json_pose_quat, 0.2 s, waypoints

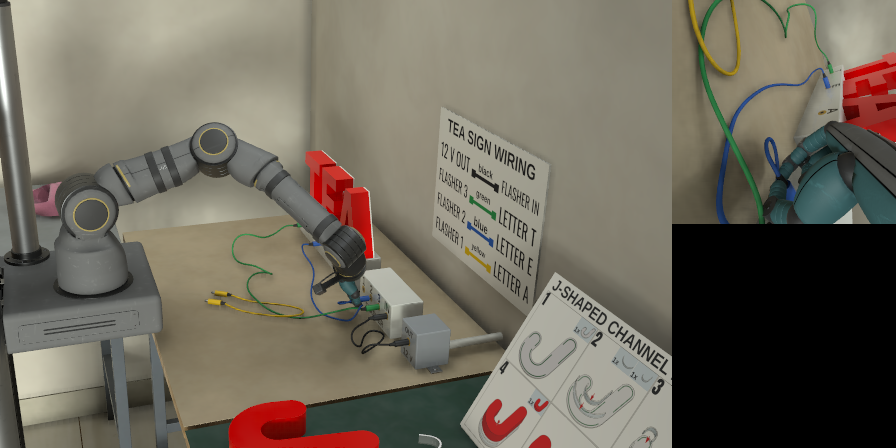R 572 -90 33, 38 -2 -92, 7 100 0, 0, tips 15 30 90, 16 45 91, 6 37 53. Base. Camera -6 -1552 839, 32 87 -37, 94 -33 2
{"arm": {"position": [0.572, -0.090, 0.033], "rotation": [0.194, 0.034, 0.980, -0.005], "gripper": 0.000, "thumb": [0.015, 0.030, 0.090], "index": [0.016, 0.045, 0.091], "middle": [0.006, 0.037, 0.053]}, "base": [0.000, 0.000, 0.000]}

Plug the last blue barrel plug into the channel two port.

{"arm": {"position": [0.581, -0.089, 0.033], "rotation": [0.197, 0.032, 0.980, -0.004], "thumb": [0.015, 0.035, 0.088], "index": [0.017, 0.040, 0.089]}}
